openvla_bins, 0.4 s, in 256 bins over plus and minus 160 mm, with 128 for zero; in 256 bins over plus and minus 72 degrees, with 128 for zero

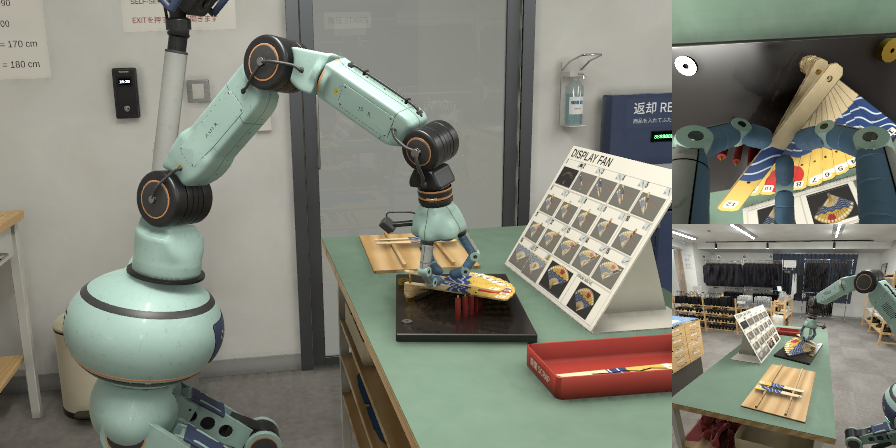R 195 100 1266, 14 93 35, 60 -36 72, 23, tips 0 -21 132, 16 10 132, -16 10 132. Base. Camera 452, -3 -97 -22

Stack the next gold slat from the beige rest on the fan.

128 131 129 128 128 128 15 128 128 128 128 128 128 128 128 128 128 128 128
